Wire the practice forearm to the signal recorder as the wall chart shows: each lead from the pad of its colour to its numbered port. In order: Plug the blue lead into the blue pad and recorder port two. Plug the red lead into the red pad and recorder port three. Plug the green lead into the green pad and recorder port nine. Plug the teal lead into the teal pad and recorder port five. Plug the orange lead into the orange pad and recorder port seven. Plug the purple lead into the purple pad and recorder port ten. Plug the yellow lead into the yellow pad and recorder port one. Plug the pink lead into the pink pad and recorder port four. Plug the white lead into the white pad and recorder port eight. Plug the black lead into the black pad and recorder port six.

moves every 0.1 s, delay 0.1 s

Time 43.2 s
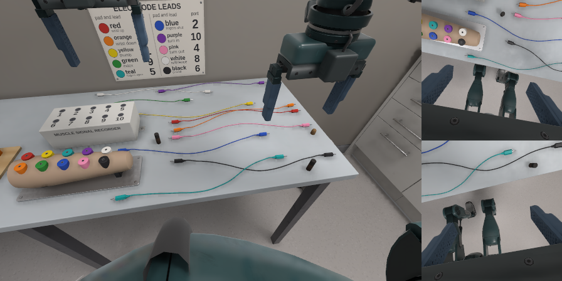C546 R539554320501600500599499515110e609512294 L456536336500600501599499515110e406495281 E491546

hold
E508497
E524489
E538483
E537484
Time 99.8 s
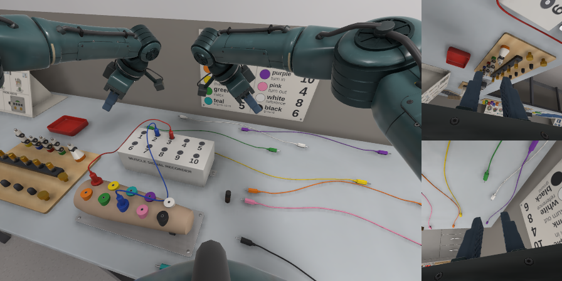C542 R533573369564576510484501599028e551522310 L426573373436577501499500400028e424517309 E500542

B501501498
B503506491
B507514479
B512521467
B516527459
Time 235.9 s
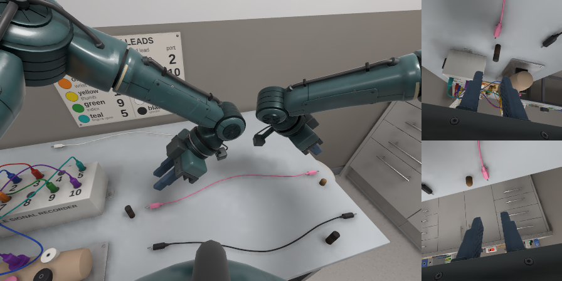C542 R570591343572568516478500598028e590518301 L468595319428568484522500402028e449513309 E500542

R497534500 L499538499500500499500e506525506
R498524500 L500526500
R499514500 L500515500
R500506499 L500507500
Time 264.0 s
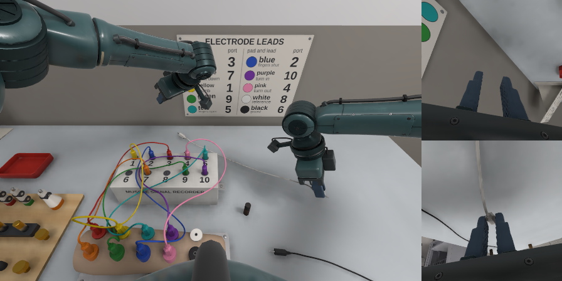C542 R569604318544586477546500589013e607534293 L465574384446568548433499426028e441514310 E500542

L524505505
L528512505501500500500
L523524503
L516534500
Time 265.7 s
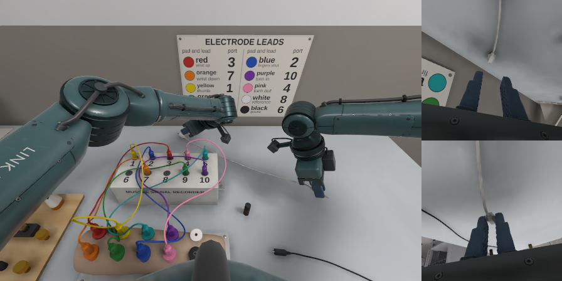C542 R569605318544586477546500589013e607534293 L479606385446568549433500426028e456541313 E500542

L491517510
L490517509
L491515508
L493512507501501500500
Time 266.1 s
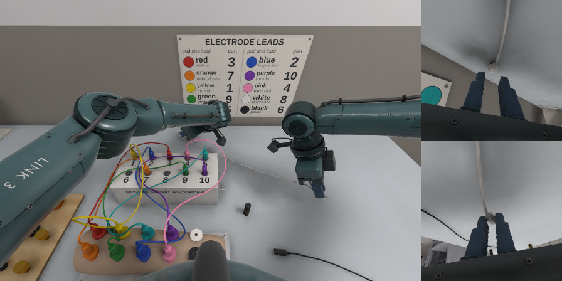C542 R569605318544586477546500589013e607534293 L476613389446569549433500426022e458547312 E500542

L494510506
L496508503500500500500
L499505502e500509498
hold
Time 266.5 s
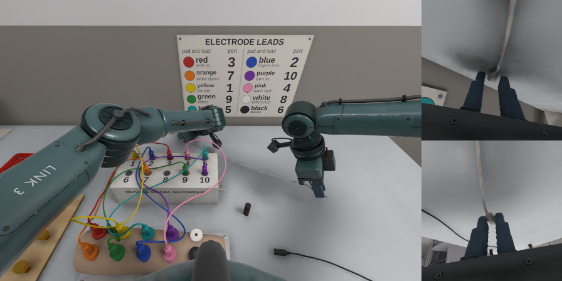C542 R569605318544586477546500589013e607534293 L473618391446568549433500426022e458551311 E500542

L499501500
hold
L500500500500500500478
hold
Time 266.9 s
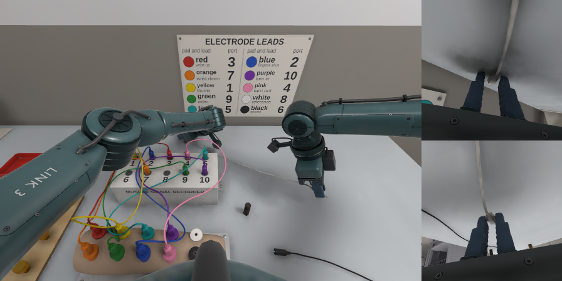C542 R569604318544586477546500589013e607534293 L473618392446568549433500426021e458553311 E500542

hold
hold
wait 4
L500500499
hold
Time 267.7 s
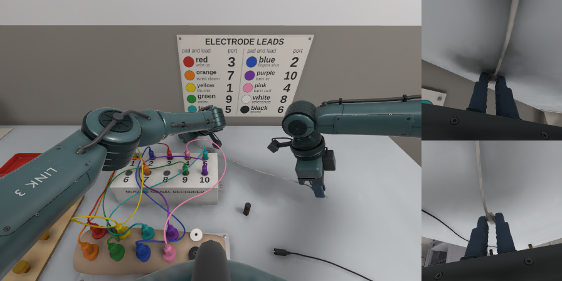C542 R569604318544586477546500589013e607534293 L473618392446568549433500426013e458553311 E500542

hold
hold
L500495500
R499500501 L501489499
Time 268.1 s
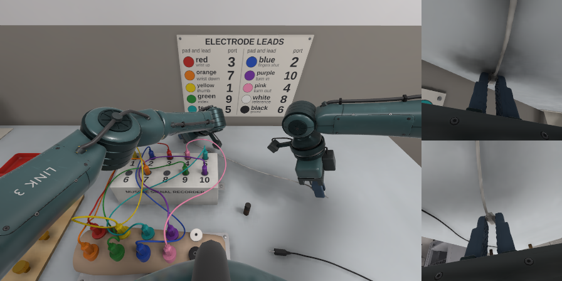C542 R569605318544586477546500589013e607534293 L473618391446568549433500426013e458553311 E500542

R497498501 L501481498
R495496501501499501500 L501474495499499498500
R492488499502497504500e504491496 L499467492496497496500
R489480496503496507500e506487493 L496464488494495494500
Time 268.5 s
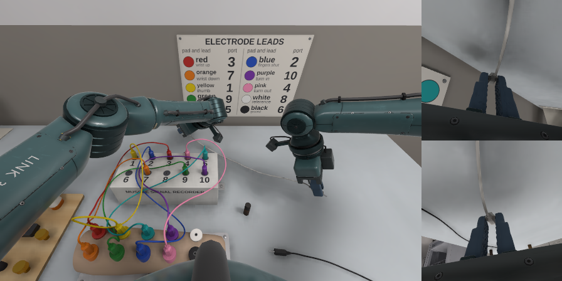C542 R568603318543587478545500589013e607534293 L473608390447570548434501425013e454546313 E500542

R486472493504494509500 L493463483492493491500
R484466491505493511500 L490462480491491488500
R483463491505492512500 L490461479491490487500
R483464491504492512500 L490462479491490487500e474475496
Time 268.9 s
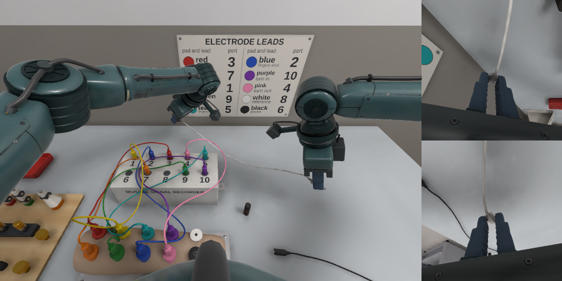C542 R561590315532594488536500593013e611528289 L470592382454582534442501418013e443534314 E500542

R482464490504492512500 L490462479491491487500
R482465490503492512500 L490463479491491486500
R483470491503492512500 L490469479492490486500
R483476491503492513500e507493488 L490475479492490486500
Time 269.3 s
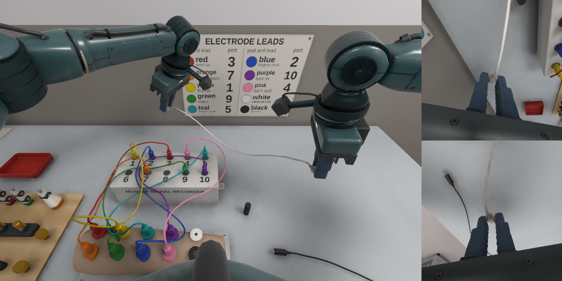C542 R553574310515599497524500597013e615523283 L466575373469594517454501411013e431525312 E500542

R483483490502492513500 L490483479493491485500
R482489490502492513500 L490489479494491485500
R482492491501492513500 L490493479494491485500
R483493491501492512500 L491493479494491485500
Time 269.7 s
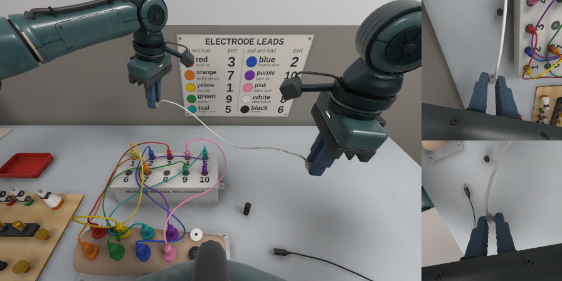C542 R546568306495600501512500599013e618522278 L461568364489599505467501406013e418523308 E500542

R483493491501492512500 L491493480495491485500e468503485
R483493490500492513500 L491493479496490484500
R483492490500492513500 L490493479496490484500
R482492490500492513500 L490494479497491484500
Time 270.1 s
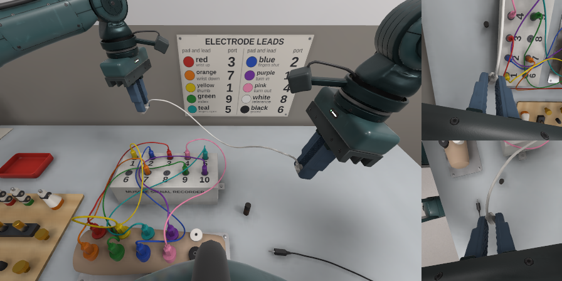C542 R538565302476597500500500600013e621524275 L457564354513599498481501402013e403525302 E500542

R482493491499492513500 L490493479498492485500
R483493491499491513500 L491493479498491484500
R483493490498492513500 L491493479498491484500
R483493490498492513500 L490493479499491484500
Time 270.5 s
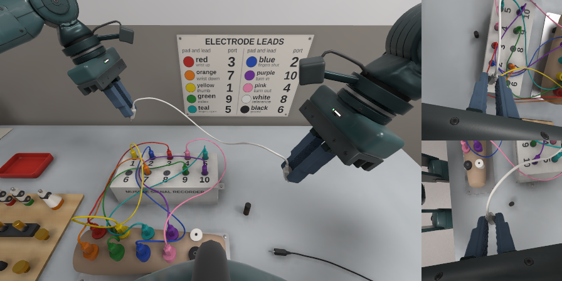C542 R530561298458591495486500599013e622527273 L453561345536593499495501400013e388530292 E500542

R483493491498492513500 L491493479500491484500
R483493491497492513500 L491493479500491484500
R484493491497492512500 L491493481501492485500
R485494492497493510500e499503503 L492494483501493486500
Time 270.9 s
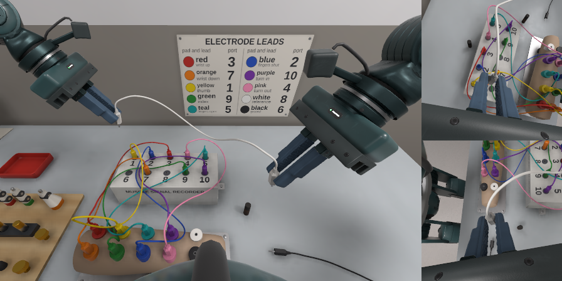C542 R522558293442580485474500597013e623530273 L448558336557582505509500400013e376535277 E500542

R489496494498495507500 L494496487501495490500
R493497496499497505500 L496497491501496494500
R497498498499498503500 L499498496500498497500
hold
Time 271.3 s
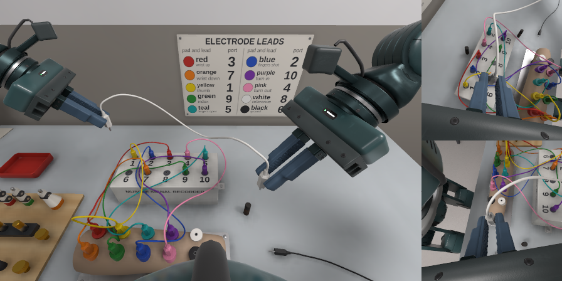C542 R518556291436573478468500595013e622532275 L446556331567573511516500401013e370538265 E500542

hold
hold
hold
R494505500 L505505499
R487510499 L512511499
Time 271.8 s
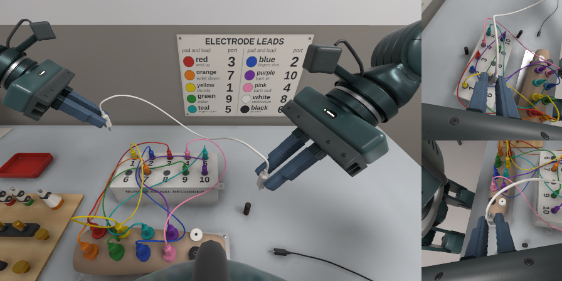C542 R518556291436573478467500595013e622532275 L446556331567573511516500401013e370538265 E500542

R479518499 L521519499e503501507
R471524499 L530526498e505502512
R466529499 L535530498e506505516
R464530499 L535532498e508506518
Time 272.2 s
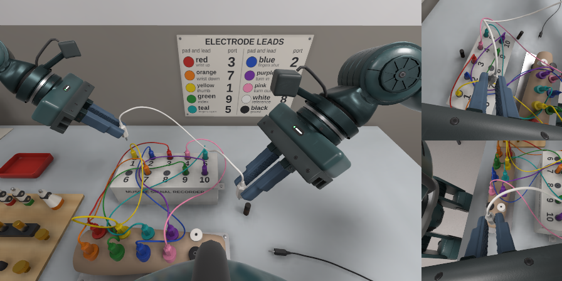C542 R509564291436573478467500594013e617533282 L455564330567573511516500401013e371539268 E500542

R468530499 L532531498
R474530499 L526530498
R483528499500500501500e484507513 L517528499500501500500
R491525500e492508507 L509525499
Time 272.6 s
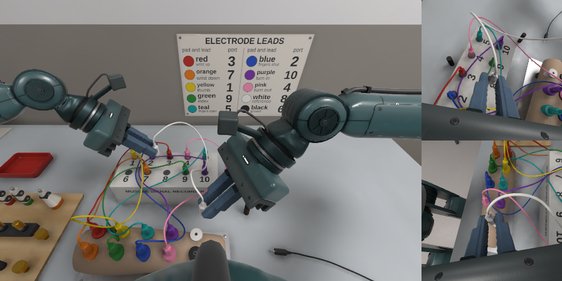C542 R495577290436573478467500594013e606536294 L469578330567573511516500401013e375541276 E500542

R497518500 L503518499
R500512500 L500512499
R501506500 L499506500
hold
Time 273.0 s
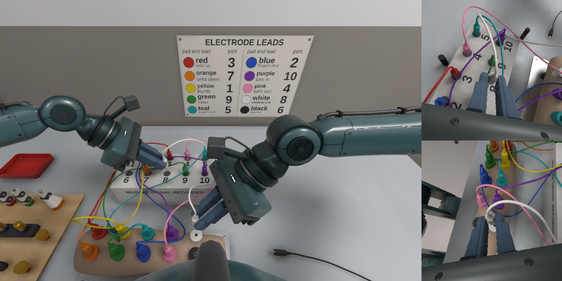C542 R493587290435573477467500594013e604541296 L471587329567573510515500401013e376545277 E500542

hold
hold
L499500499
L498500498
L498503498
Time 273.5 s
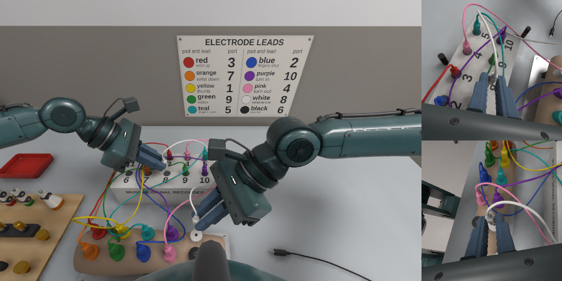C542 R493587290435573478467500594013e604541296 L471588329567573510515500401013e376545277 E500542

L500507499
L500509500
R499501500 L500509501
R498508498 L500505504
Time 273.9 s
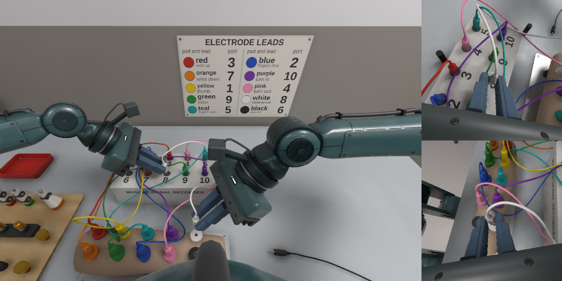C542 R493587290435573478467500594013e604541296 L471591329567573510515500401013e375546276 E500542

R498515497 L500501507
R499514498 L500500506
R500509499 L500501503
R500507500 L500502500
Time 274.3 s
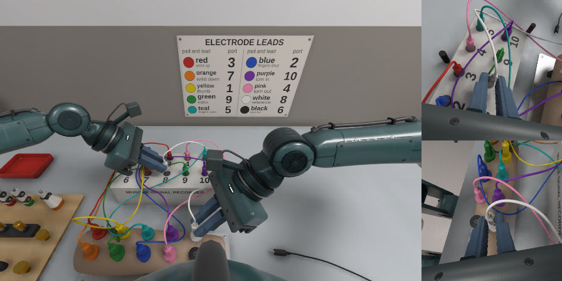C542 R492592289435573478467500594013e603543296 L471592331567573510515500401013e376546278 E500542

R500506500 L500503500
R500505500 L500505500
R500505500 L500505500
R500504500500500499500
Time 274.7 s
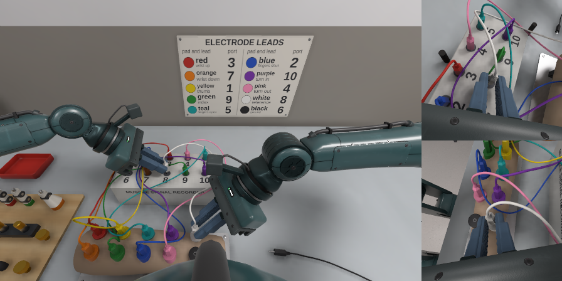C542 R492594289435573478467500594013e603545296 L471593331567573510515500401013e376547278 E500542

L500503500
hold
hold
R500506500 L500506500
R500510499 L500510500
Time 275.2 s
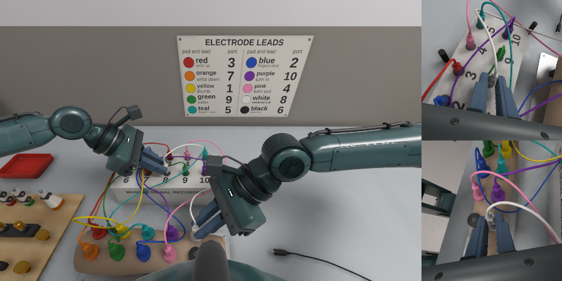C542 R492595289436573478467500594013e603545296 L471594331567573510515500401013e376547278 E500542

R500512499 L500513500
R500513499 L500514500
R500513499
R500508499
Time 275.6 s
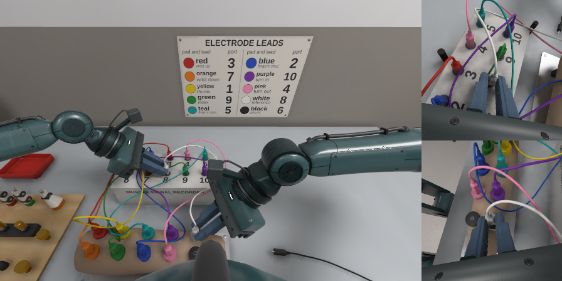C542 R492597290434572479468499595013e603547296 L471596332568572511515501401013e376549278 E500542

R500506499 L500506500
R500503499 L500503500
R500501499 L500500500
R500499499 L500498500
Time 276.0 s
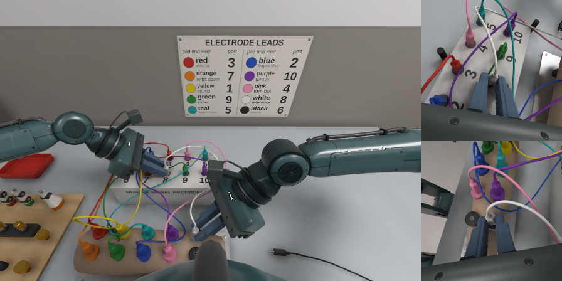C542 R492597289435573478467499594013e603547296 L471596331568572511515500401013e376549277 E500542

hold
hold
R501499499500500500510 L500498500500500500510
R501499499500500500507 L500498500500500500507
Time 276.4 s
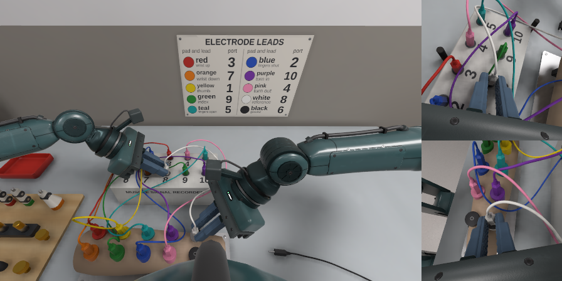C542 R492597289436573478467500594013e603546296 L471596331567573510515500401013e377548278 E500542

hold
R500500501 L499501500
Re499497501
L500501500
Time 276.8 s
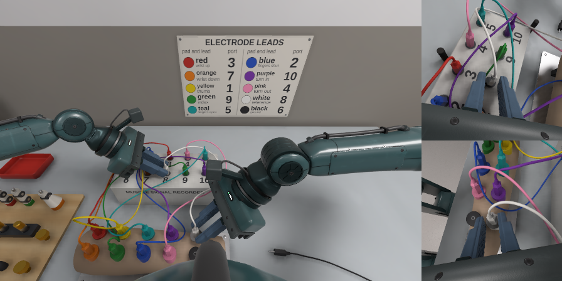C542 R493597289436573478467500594020e603546296 L471595331567573510515500401019e377548278 E500542

L500500500
R501497501 L498498500
R504491501 L496491499
R507482502 L493483499
